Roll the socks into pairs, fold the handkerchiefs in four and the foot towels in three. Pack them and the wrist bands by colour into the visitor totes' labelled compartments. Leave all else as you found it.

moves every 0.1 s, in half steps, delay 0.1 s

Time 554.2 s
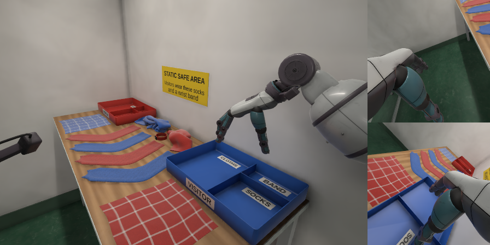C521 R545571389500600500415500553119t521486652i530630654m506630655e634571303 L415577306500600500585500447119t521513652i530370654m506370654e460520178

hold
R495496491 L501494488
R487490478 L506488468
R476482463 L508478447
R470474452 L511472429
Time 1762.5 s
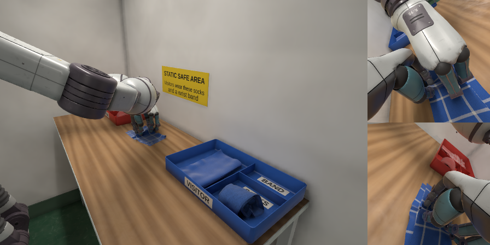C521 R439611501502600503441499581015t521540653i530575655m506576654e440529374 L454611512498600498441500581008t522456653i530429655m506426654e334551518

Rt500490500i500510500m500510500 Lt500520500i500481500m500484500
Rt500489500i500511500m500511500 Lt500518500i500482499m500484500
Rt500489500i500511500m500511500
Rt501491500i500508500m500508500
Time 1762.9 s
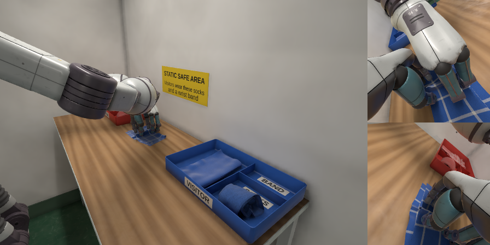C521 R439611502502600503441499581039t521529653i530588655m506588654e440529374 L454611512498600498441500581047t521476653i530409655m506408655e334551518

hold
hold
hold
hold
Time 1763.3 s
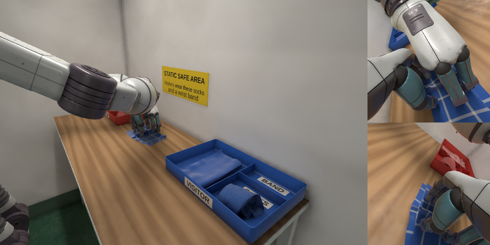C521 R439611501502600503441499581052t522522653i530594655m506594654e440529374 L454612512498600498441500581052t521478654i530406654m506406655e334551518

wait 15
R500498500 L500500500
L500498502
hold
hold
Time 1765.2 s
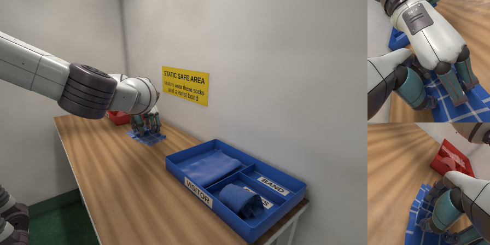C521 R439611501502600503441499581052t522522653i530594655m506594654e440529374 L454611513498600498441500581052t521478654i530406654m506406655e334551518

hold
R502502498t500498500i500502500m500502500 L500504500t500495500i500502500m500503500
R504506497t500497500i500503500m500503500 L502506502t500493500i500505500m500505500
R507508495 L502508504m500505500
R507510493 L500508504t500499500i501500500m500501500
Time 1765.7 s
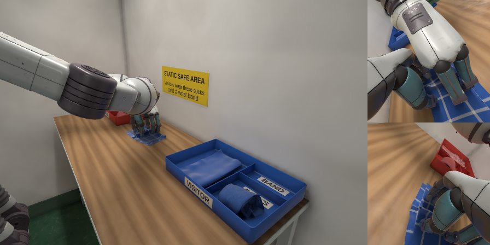C521 R440612501502600503441499581056t522520653i530596655m506596654e440530374 L454612513497600498441500581044t522473654i530409654m506410655e335551518

R507508495500500498500 L500508502t500495499i500503500m500502500
R504506497 L500506502t500499500i500501500
Lt500498500
R500502498 Lt500502500i500501500
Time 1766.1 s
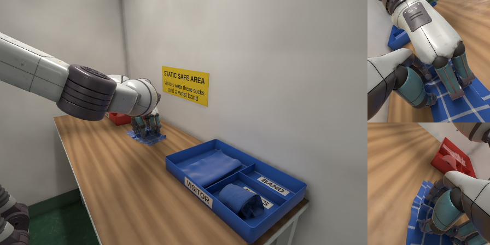C521 R441613500503600503441500581058t521519653i530597655m506597654e440530373 L454613514498600498441500581038t522470653i530412654m506412655e335551518

L500502500
hold
hold
hold
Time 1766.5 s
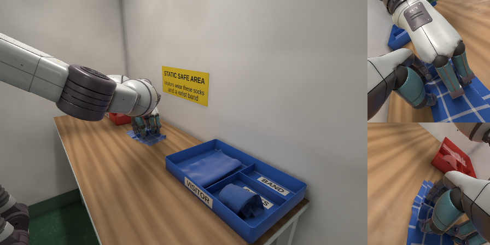C521 R441613500503600503441500581058t521519653i530597655m506597654e439530373 L454614514498600498441500581039t521472653i530413654m506412655e335551518

R500502500 L500502500
R500506500 L500506500
R500508500 L498508500
R500508502 L498510500
R500508502 L500510500
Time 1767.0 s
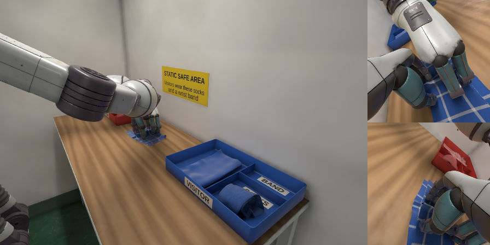C521 R441614500503600503441500581058t521519653i530597655m506597654e439531373 L454615514497600498441500581039t521472653i530413654m506413655e335551517

R500510500 L500512500
Lm500499500
Ri500501500
R502510500 Lt500499500
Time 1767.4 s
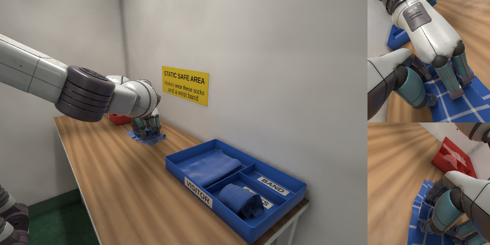C521 R441614500503600503441499581058t521518653i530596654m506597654e439531374 L454615513498600498441500581039t521472653i530413654m506413654e335551517

Ri500502500 Lm499499501
L500510500498500500500
hold
Lm500498501
Ri500502501
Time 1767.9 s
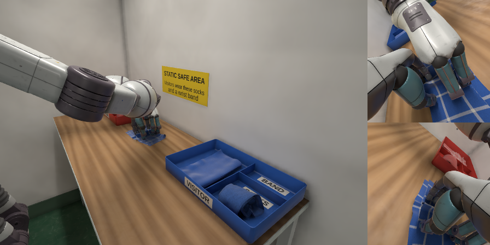C521 R441614500503600503441499581058t521518653i530596654m506597654e439531374 L454615513498600498441501581039t521472653i530413654m505413654e335551517

hold
Rt501504500i500498500m500497500 Lt501497500i500503500m500502500
Rt501505500i500495500m500495500 L502508502t501495500i500504500m500504500
R502508500 Li500505500
Rt501505500m500495500 Li500505500m500504500
Rt500504500i500495500m500496500 Lt500496500i500505500m500504500
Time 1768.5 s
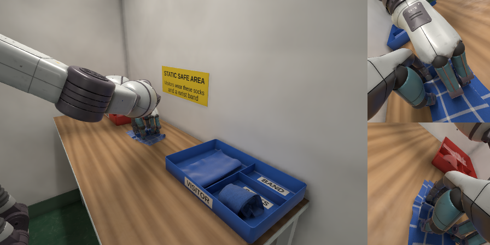C521 R441614500503600503441499581051t521521653i529593655m506592654e439531374 L454615514498600498441500581032t521469653i530417655m505416654e335551517

Rt500504500m500496500 Lt500496500i500505500m500504501
Rt500504500i500495500m500496500 Lt500496500i500505500m500504501
Rt500504500i501495500m500496500 Lt500496500i500505500m500504500
Rt500504500i501495500m500496500 Lt500495500i500505500m500505500
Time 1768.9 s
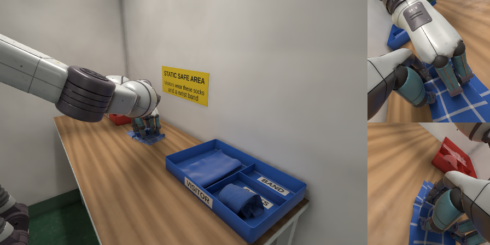C521 R441614500503600503441499581043t521525653i529589655m506587654e439531373 L454615514498600498441501581023t521466653i530423655m505422654e335551517

R502510498t500504500i500495500m500496500 Lt500495500i500505500m500505500
Rt500504500i500495500m500496500 L500510500t500495500i500505500m500504500
R502512498t501504500i500495500m500496500 Lt500495500i500506500m500505500
Rt501505500i500495500m500496500 L500512498t500495500i500506500m500504500
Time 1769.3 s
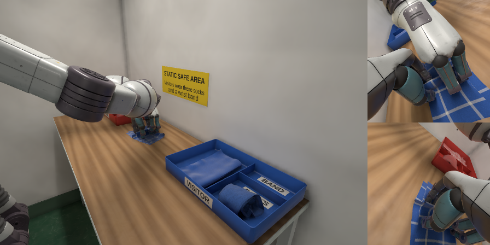C521 R441614500503600503441499581033t521529653i530583655m506582654e439531373 L454615514498600498441501581012t521461653i530429655m506428654e335551517

Ri500495500m500496500 Lt500495500i500506500m500504500
Rt500505500i500495500m500496500 Lt500495500i500507499m500505500
Rt500505500i500495500m500496500 Lt500494500i500506499
Rt500505500i500495500m500495500 Lt500498500m500505500
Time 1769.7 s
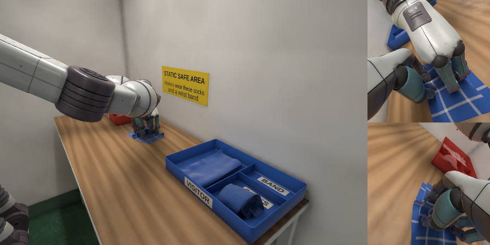C521 R441614500503600503441499581024t521533653i530577654m506577654e439531374 L454615514498600498441501581003t521458654i530436655m505433654e335551517

Rt501505500i500495500m500495500 Lm500505500
Rt501505500i500495500m500495500 Lt501495499m500501500
R502510500t501506500i500495500m500495500 L500512502t502483495i499510496m501503498
Rt500506500i500495500m500495500 L500510502t503471490i499518493m501506496
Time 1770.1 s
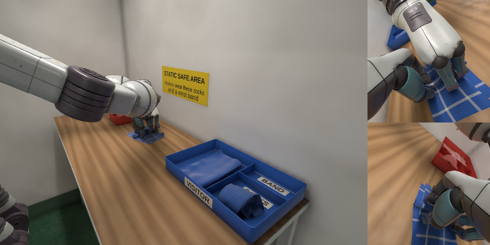C521 R441614500503600503441499581013t521538653i530571655m506571654e439531374 L454615513498600498441501581001t521458654i530437655m505436655e335551517

Rt500506500i500495500m500495500 Lt504464485i498523489m501510494
Rt500506500i500495500m500494500 Lm501509495
Rt501507500i500495500m500494500 Li493521490
Rt501507499i500494499m500493499 L500510502i496523489
